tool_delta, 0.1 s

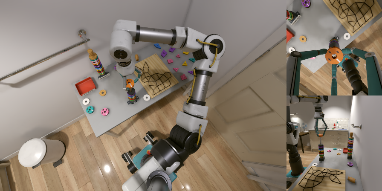R -78 670 330, 0 100 0, 76 0 -65, 49, tips 0 -30 199, 27 16 199, -27 15 199. Camera 1721, 0 93 36, 100 0 0

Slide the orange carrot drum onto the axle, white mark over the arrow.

R499500502500500500485t500511498i486492496m515491496
